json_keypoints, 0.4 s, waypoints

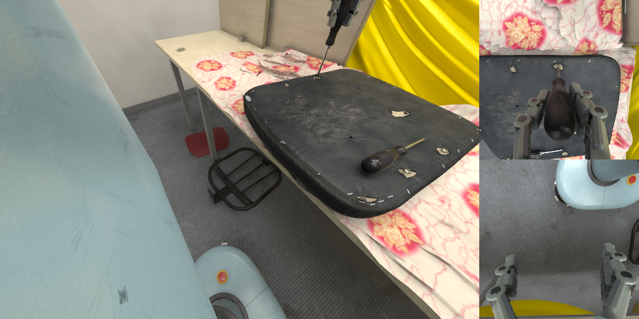R 217 -241 718, 0 0 -100, 0 100 0, 104. L 675 399 967, 4 0 -100, 97 -24 3, 29. Camera 117 63 1078, 34 52 -78, 83 -55 0
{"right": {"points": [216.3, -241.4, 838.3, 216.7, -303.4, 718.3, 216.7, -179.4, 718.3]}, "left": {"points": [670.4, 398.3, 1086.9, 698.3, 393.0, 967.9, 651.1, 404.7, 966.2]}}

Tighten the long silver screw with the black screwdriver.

{"right": {"points": [216.4, -241.4, 838.2, 216.7, -303.4, 718.2, 216.8, -179.4, 718.2]}, "left": {"points": [668.0, 395.7, 1080.8, 695.6, 397.7, 961.9, 650.9, 397.0, 959.9]}}
